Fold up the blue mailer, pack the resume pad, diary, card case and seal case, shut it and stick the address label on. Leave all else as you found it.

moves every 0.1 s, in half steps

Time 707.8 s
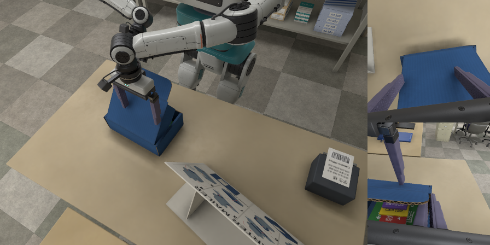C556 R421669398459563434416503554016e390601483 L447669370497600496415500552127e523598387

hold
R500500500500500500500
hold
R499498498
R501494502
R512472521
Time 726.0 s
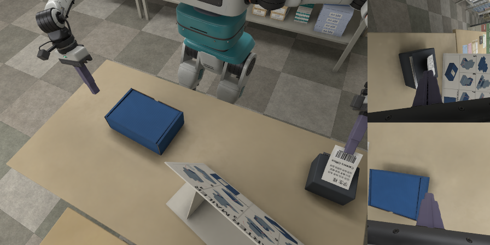C556 R402669395522595477418531549000e387608486 L607675335466564431471423443000e637621455

L490442480e501490481
L488444481500500500500e501488481
L479458485506500498500
L470474490509500495500
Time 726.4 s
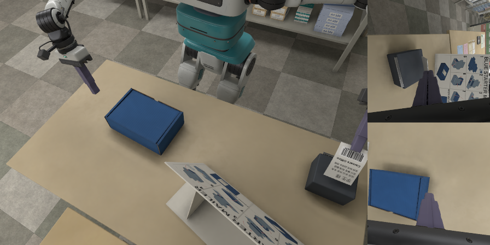C556 R402669395522595477418531549000e387608486 L605663331466565432471424442000e637618450

L452482501511502495500
L438486510511502495500
L426486517511500495500
L415488523511500495500e495486468
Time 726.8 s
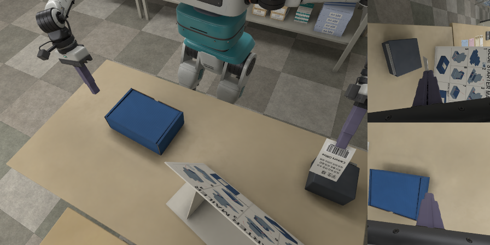C556 R402669395522595477418531549000e387608486 L591658332469573439467431435000e636612444

L410492526511502495500e496498466
L406494527511502495500
L408494527511500495500
R500502500500498500500 L410496528511500495500
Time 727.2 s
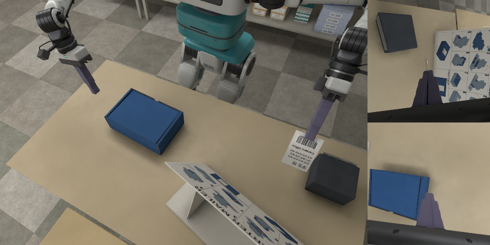C556 R402669395522595477418531548000e387608486 L571657338472579445464439430000e635611435

R500500500 L412496528510502497500
L414496527508504498500
L412496528508504498500
L411498530507502496500
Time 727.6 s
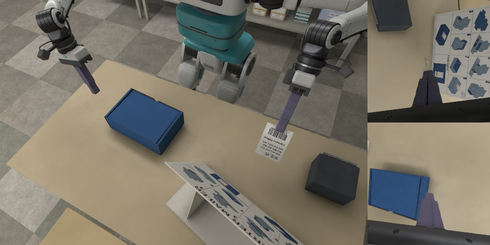C556 R402669395522595477418531548000e387608485 L551656344474583451461444427000e630611421

L410498533507502496500
L408498533506502498500
L406498534506502498500
L406498534507502496500
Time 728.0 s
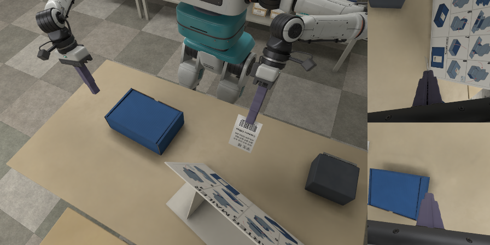C556 R402669395522595477418531548000e387608485 L531655352475586455459449425000e618614402

L406498534507502496500
L408500533506502498500
L410500533498502501500e419500443
L410500533493502504500e420496453
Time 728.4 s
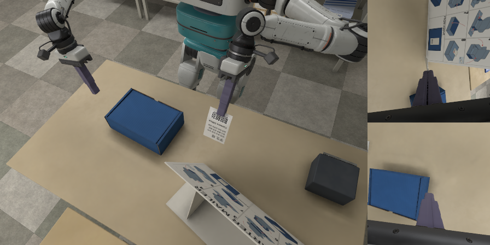C556 R402669395522595477418531548000e387608485 L510655359477588458457452424000e599615386

L410500533492502507500
L410500533490502507500
L410500533489502505500
L410500535491502505500
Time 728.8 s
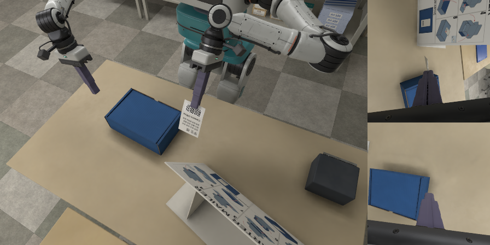C556 R402669395522595477418531548000e387608485 L490655367473583452458444428000e579616378

L408500535490502507500
L408500535490502507500
L406502536488500508500
L404502536486500508500
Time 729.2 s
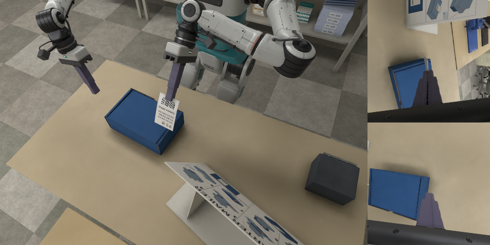C556 R402669395522595477418531548000e387608485 L470655374469577445461437433000e556617376

L403506539484502511500
L402508541484502511500e398486521
L402510543484500511500e398470530
L408508541484500509500e404464536
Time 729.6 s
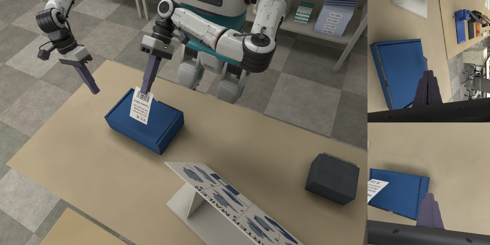C556 R402669395522595477418531548000e387608485 L448657384463568436466427441000e532614381

L445506525e445472525
L483502507499502502500
hold
hold
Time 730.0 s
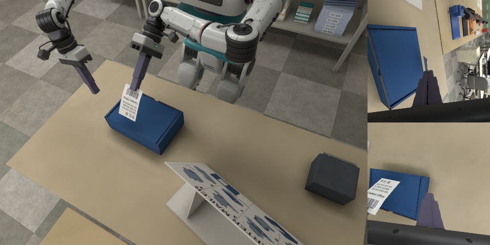C556 R402669395522595477418531548000e387608485 L441658387462564434467423444000e525610384

R522504483 L501526498500500500500
R546506464 L503550497500498500500
R560510457 L503546497
R563516459 L503532503
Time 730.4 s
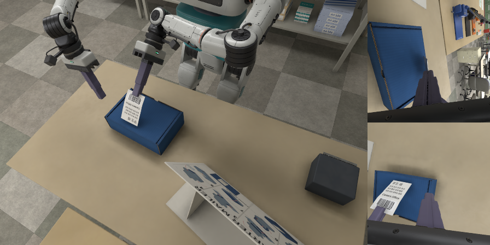C556 R409670390522595477418531548000e391609479 L441665386462564434468424444000e525614384

R567524459 L510536520e493510504
R573532458 L518548532e487498506
R574538460 L517556530
R567544466 L514556525e484510509
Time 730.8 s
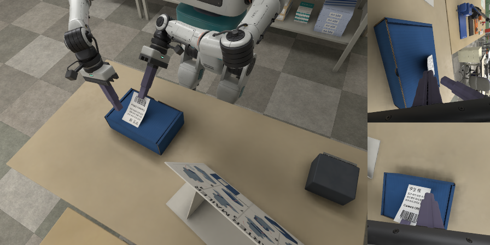C556 R426677379522595477418531548000e398611469 L444675392462564433468423444000e522616385

R553546474498498501500 L508538514e488504508
R537542485
R519536492
R506532498500500500500
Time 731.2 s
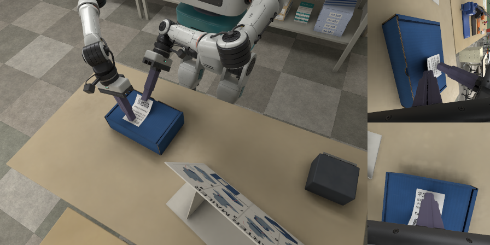C556 R435686376522595477417531547000e402615464 L445680393462564433468423444000e521617386

R500524500
hold
R500522500
hold
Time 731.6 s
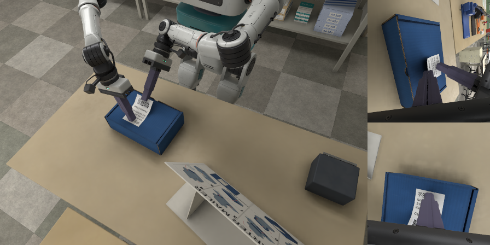C556 R435686376522595477417531547000e402616464 L445680393462564433468423445000e521617386

L501500502502500499512
hold
hold
hold
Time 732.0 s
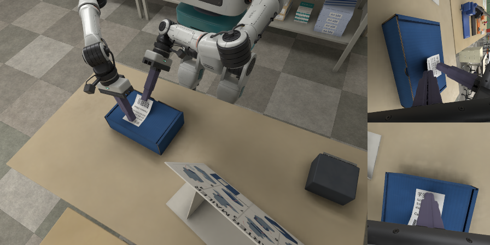C556 R435686376522595477417531547000e402616464 L445680393462564433468423444001e521617386

hold
hold
L499500496
L499498496
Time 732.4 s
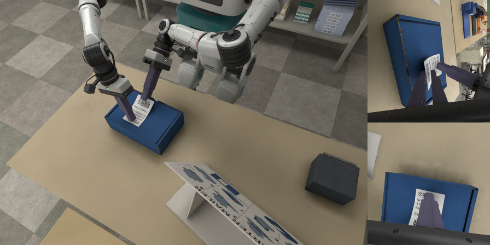C556 R435686376522595477417531547000e402616464 L445680394462564434468424444012e521617386

L502494499
L511478518e494482502
R502518499 L524464533500500500528e490456507
R502498499 L544458523e506434500
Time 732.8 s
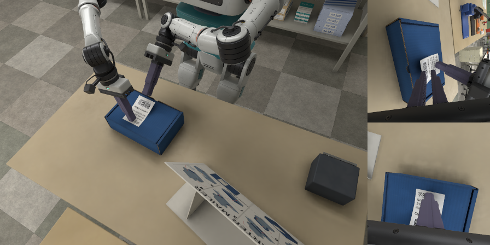C556 R435686376522595477417531547000e402616464 L448675398462564434468423444012e520612386

R504478507 L564462498502500499540e538434487
R520474532 L574468474507498496540e569448473
R531486556 L577474457512498492533
R523508543 L579478442516500489500
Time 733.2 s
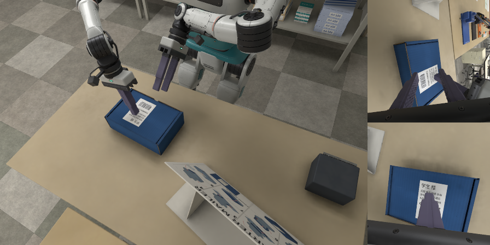C556 R438682380522595477417531547000e398613468 L461668395463567436467426442052e535600381

R509524516 L583480434516500489500
R502530501 L582482430516500491500
R500528500 L578484431516500491500
R498520501 L569488438516498491500
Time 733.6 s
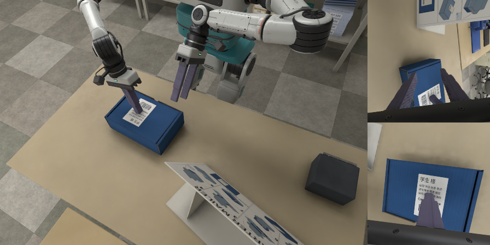C556 R440686384522595477417531547000e397615469 L481663379468578446461437432060e567598378

R498516501 L558492443516498491500e589496518
R499496502 L542494457516500489500e558496514
R502476508 L525494472514500490500e529498508
R517474530e487476518 L513498486
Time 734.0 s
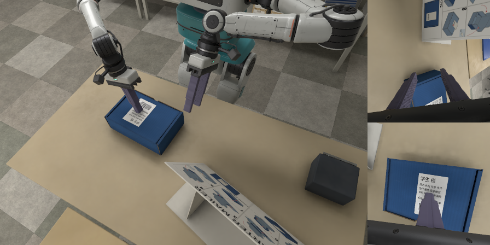C556 R440684385522595477417531547000e397614470 L491662369474586456457449425060e581598381

R530488552 L503498497502498499500
R522520541
R506544515
R501534502
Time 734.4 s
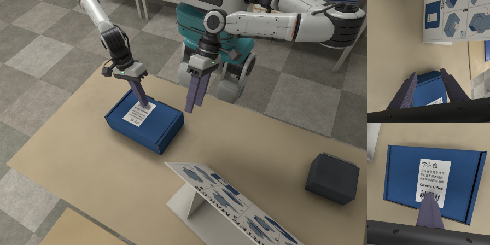C556 R445686393522595477417531547000e394613474 L491661369475586457458450425060e581598381

R500518500
hold
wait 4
L499502496
hold
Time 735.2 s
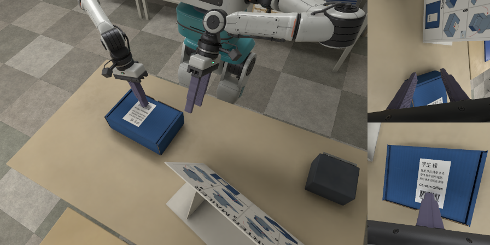C556 R444687392522595477417531547000e394613474 L491661369475586456458450425060e581598381

hold
L499502496
hold
R498512501502500499540 L499502498
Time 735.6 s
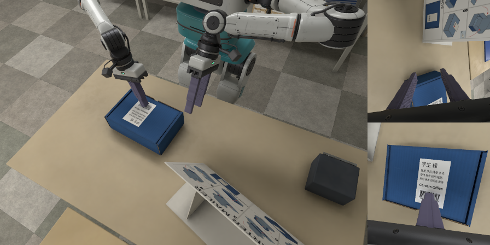C556 R444687392522595477417531547000e394613474 L491661369475586456458450425060e581598381

R493478506502500499540
R487442512500500500540
R484430515498500501540 L500498500499500498500
R479444521500500500540
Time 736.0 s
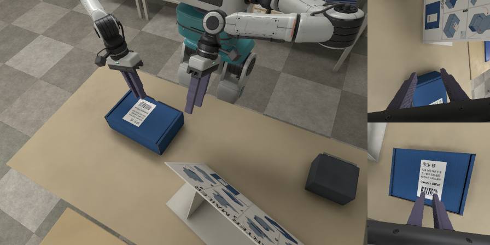C556 R442675395522595477417531547030e392609477 L491661368475587456457450425060e581598381

R471454523500500500540
R466460527500500500520
R460464533
R457468538e482482545
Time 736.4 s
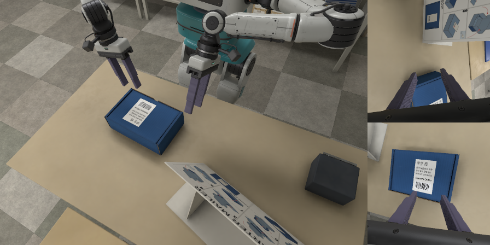C556 R433667402522595476418531547060e388605485 L491661368475587456457450425060e581598381

R449470540
R446474545
R441480548
R434486553
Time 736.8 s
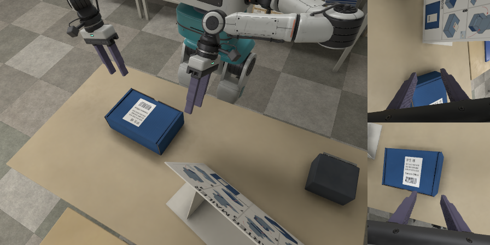C556 R421661412522595476418531547060e383604498 L491661368475587456457450425060e581598381

R429490556
R431494558
R456498536
hold
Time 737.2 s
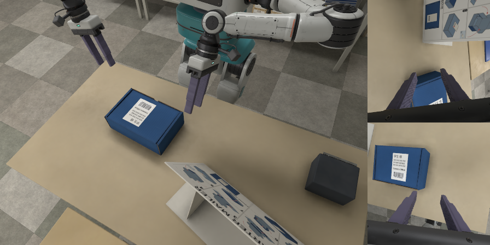C556 R409660422523594476418532547060e381606511 L491661369475587456457450425060e581598381

R500502500502500501500
hold
R500500500
hold
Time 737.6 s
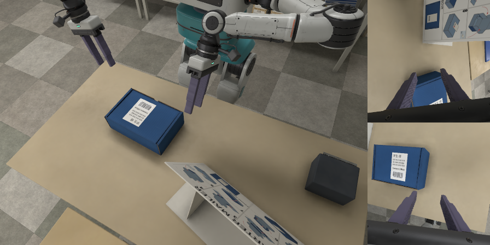C556 R409660422522595477417531547060e381606511 L491661368476587456457450425060e581598381

hold
hold
hold
hold
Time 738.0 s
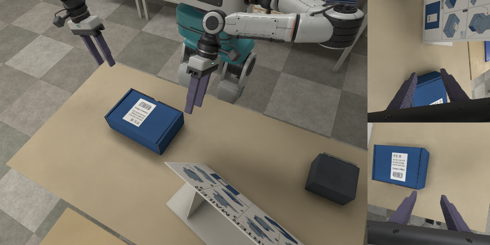C556 R409660422522595477417531547060e381606511 L491661368476587456457450425060e581598381

hold
hold
hold
hold
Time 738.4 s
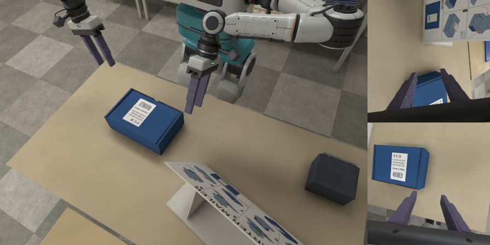C556 R409660422522595477417531547060e381606511 L491661368476587456457450425060e581598381

done
